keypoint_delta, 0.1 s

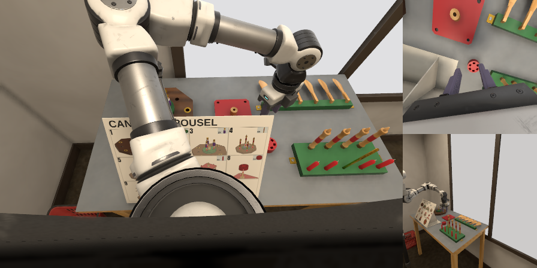R 215 494 366, -1 100 1, 84 0 54, 40. Base. Head -2 60. Camera 653, 0 87 50, 100 0 0

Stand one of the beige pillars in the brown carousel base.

R563491485507500493496500507 B500500500
